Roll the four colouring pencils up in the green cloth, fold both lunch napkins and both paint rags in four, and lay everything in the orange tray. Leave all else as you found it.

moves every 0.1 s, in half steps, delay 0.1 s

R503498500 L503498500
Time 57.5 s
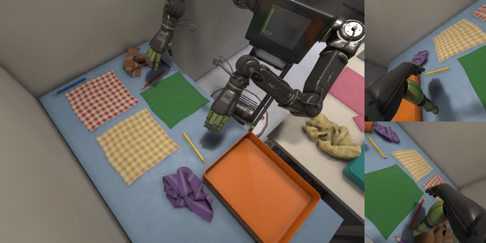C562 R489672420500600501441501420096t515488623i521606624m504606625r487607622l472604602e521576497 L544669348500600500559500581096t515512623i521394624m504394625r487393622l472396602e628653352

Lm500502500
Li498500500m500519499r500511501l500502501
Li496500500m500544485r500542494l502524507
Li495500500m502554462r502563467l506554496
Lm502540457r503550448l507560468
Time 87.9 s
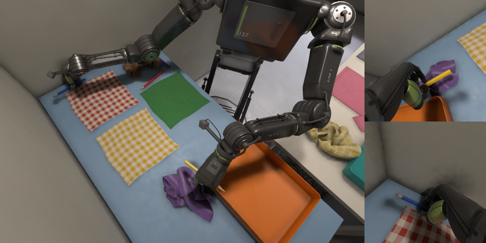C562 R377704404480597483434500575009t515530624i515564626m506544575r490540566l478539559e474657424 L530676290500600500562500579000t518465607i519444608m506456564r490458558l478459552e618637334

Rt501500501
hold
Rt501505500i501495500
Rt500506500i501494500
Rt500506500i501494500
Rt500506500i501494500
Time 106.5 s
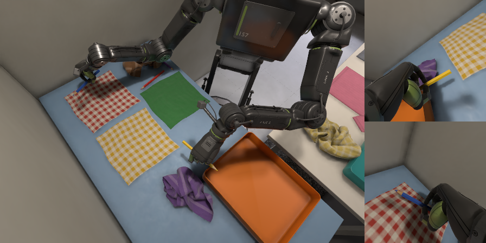C562 R405689400493599489413499549000t517535606i519556608m507545564r490542558l478541552e487669434 L527679310500600500568500573000t518465607i519444608m506456564r490458558l478459552e620644337

R550494498500476500500 L502506527
R552496497500476500500 L501506530500504500500
R552494497500476500500 L501504530
R552494497500476500500 L501504530500504500500
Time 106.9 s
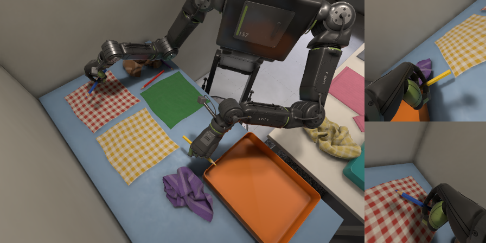C562 R416688399495599488405499532000t517535606i519556608m507545564r490542558l478541552e494673441 L527681316500600500570500571000t518465607i519444608m506456564r490458558l478459552e620646338

R550494498500476500500 L501506530500504500500e501504502
R551496499502474499500 L501506530500504500500
R551494499500474500500 L502504527
R552494497499476498500e524500535 L500506528500504500500
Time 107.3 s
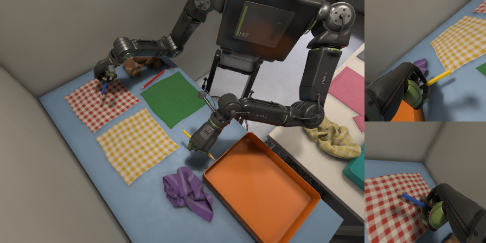C562 R427688398497599488401499513000t517535606i519556608m507545564r490542558l478541552e500675448 L527683322500600500572500569000t518465607i519444608m506456564r490458558l478459552e621647339

R552494497499476498500 L498506530
R552494497500476500500 L500504531501504502500
R550494498500476500500 L501504530500504500500
R552494497500476500500 L503506529500504500500
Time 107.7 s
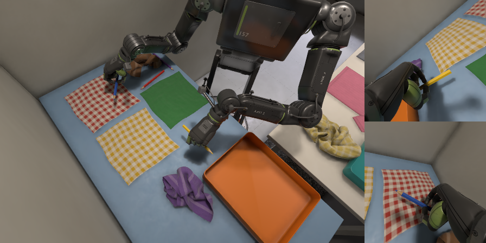C562 R438687397500599488400499495000t517535606i519556608m507545564r490542558l478541552e506675455 L526684328500600500574500567000t518465607i519444608m506456564r490458558l478459552e621649341

R550494498500476500500 L500506528
R540496498500480500500 L502504522500502500500
R528496500500486500500 L503502516
R517496499 L502500509500502500500
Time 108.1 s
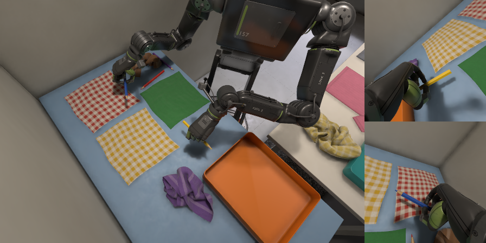C562 R448686396502599488402499479000t517535606i519556608m507545564r490542558l478541552e511675461 L526686334500600500575500566000t518465607i519444608m506456564r490458558l478459552e621651342

hold
hold
R501498502
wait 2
R501498502
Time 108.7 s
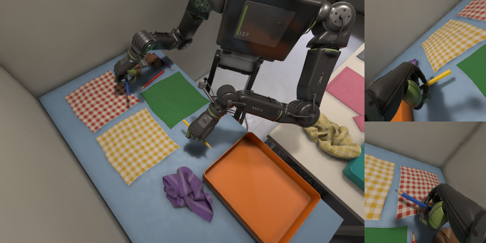C562 R449686396502599488403499477000t517535606i519556608m507545564r490542558l478541552e512675462 L526686334500600500576500565000t518465607i519444608m506456564r490458558l478459552e621651342

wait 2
R503498500
R503498497500498500500 L503498500 B500500499
R502498493 L505498496498498501500 B499500498
R502498490 L508498494 B498500496
R503496487500498500500 L509498492500498500500 B497500494
R503496482498496501500 L510498490500498500500 B496500493
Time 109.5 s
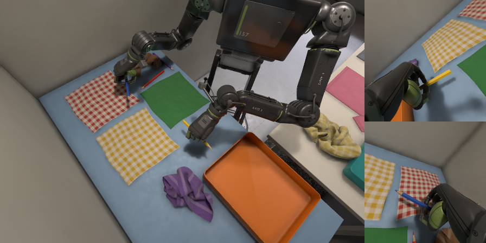C562 R449687396502599488403500477000t517535606i519556608m507545564r490542558l478541552e512675462 L526686334500600500575500566000t518465607i519444608m506456564r490458558l478459552e621651342

R504498476498496501500 L509498485500496500500 B496500492
R503498472500496500500 L512496483500496500500 B495500490
R503496466500496500500 L515496480500496500500 B494500488
R504496463500496500500 L516498479500494500500 B493501487
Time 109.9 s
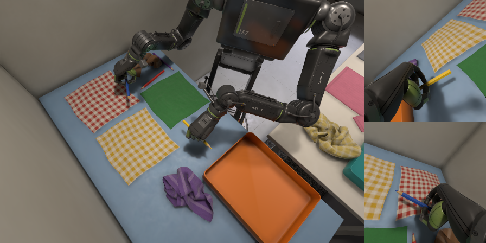C562 R449687396502599488403499477000t517535606i519556608m507545564r490542558l478541552e511675462 L526686334500600500576500565000t518465607i519444608m506456564r490458558l478459552e621651343

R505498462500494500500 L518498478500494500500 B493501486
R507496458500492500500 L518498475500494500500 B492500485
R506496454498494501500 L518498472500494500500 B492500483
R503498451498494501500e477500469 L519498469498492501500 B491500482
